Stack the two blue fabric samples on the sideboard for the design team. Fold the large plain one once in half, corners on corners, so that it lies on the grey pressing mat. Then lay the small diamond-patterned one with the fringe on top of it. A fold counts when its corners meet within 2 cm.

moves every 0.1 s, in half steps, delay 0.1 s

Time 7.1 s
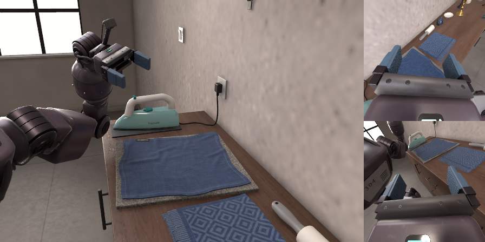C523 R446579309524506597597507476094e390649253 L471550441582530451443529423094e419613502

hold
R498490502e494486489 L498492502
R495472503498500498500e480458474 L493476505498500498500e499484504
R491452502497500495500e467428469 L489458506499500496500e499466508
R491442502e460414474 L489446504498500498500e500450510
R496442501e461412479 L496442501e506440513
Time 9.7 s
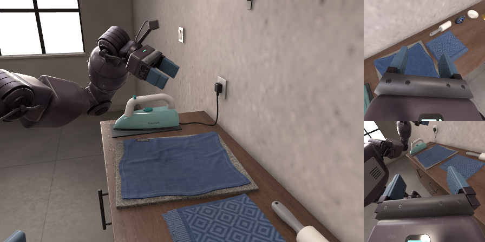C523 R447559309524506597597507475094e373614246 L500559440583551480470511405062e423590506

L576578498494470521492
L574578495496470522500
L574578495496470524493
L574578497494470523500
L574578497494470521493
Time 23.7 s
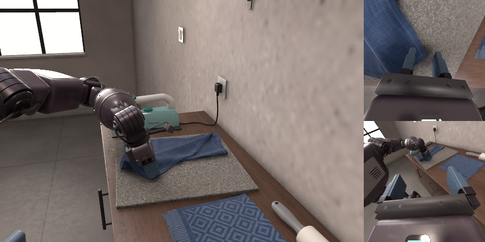C523 R447559309524506597597507476094e373614246 L479627440533594506520500402038e416584510

L497510504500498498500
L498512502
L500512500
L502512500
L500512500
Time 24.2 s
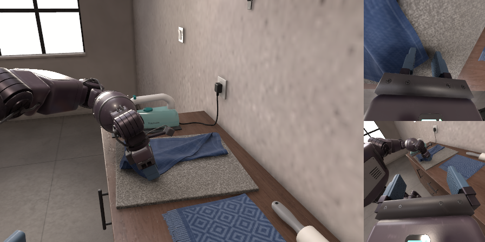C523 R447559309524506597597507476094e373614246 L479630441534594507521500402038e415586510

L498512500
L500512500
L500500500
hold
hold
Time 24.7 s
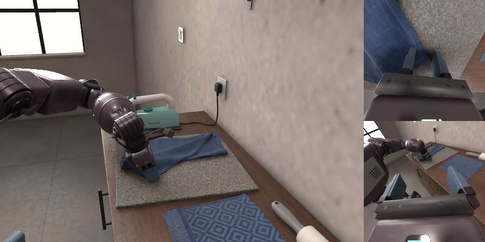C523 R447559309524506597597508476094e373614246 L479631441533594507521500402038e415586509

hold
hold
hold
L500502502500500500487
L499502504500500500474
L499502506
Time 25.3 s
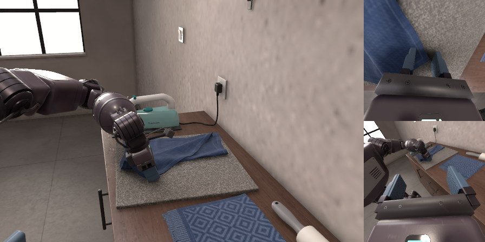C523 R446559309524506597597507476094e373614246 L479631441534594507521500402038e415586509

L499504508500500500462
hold
L499502504
hold
L499502504
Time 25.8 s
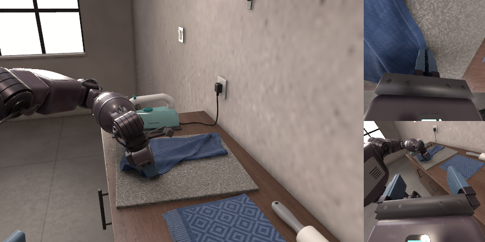C523 R447559309524506597597507475094e373614246 L478631442533594507521500402004e413586510

hold
hold
hold
L499486506499500504500
L496468511499498508500
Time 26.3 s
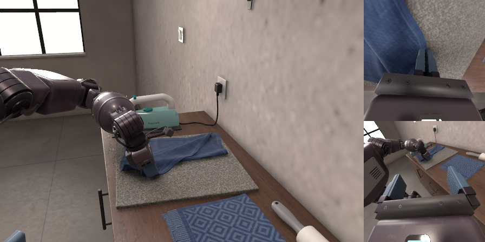C523 R447559309524506597597507476094e373614246 L478630443533594507521500402004e413585510

L491456515498494510500
L488452520498494510500
L484446532496492511500
L478442543495490513500
L472444552498488512500
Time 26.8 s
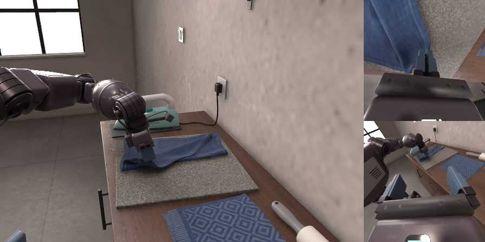C523 R446559309524506597597507476094e373614246 L474615451522597505528499404004e408581513

L471450558498486510500
L470462564499484506500
L467474569500484502500e427482511
L464484573502484498500e416464513
L464490571505484495500e415476507
